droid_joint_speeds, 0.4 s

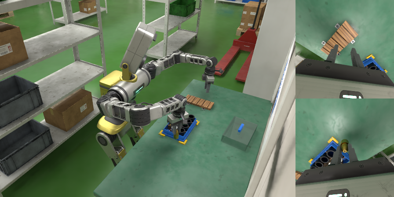R joints 112 21 -107 106 -72 76 -70, 385 -40 124, 0 0 -100, -51 -86 0, 21. L joints 84 81 -72 98 91 -102 -132, 390 449 143, 0 0 -100, 51 -86 0, 40. Torso joints 389. Base. Camera 758 -1018 1059, -41 71 -57, 86 51 1

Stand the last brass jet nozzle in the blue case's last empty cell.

[0.02, -0.47, 0.14, 0.15, 0.03, -0.09, 0.61, 1.00, 0.00, 0.00, 0.00, 0.00, 0.00, 0.00, 0.00, 0.63, 0.000, 0.000, 0.000, 0.000]
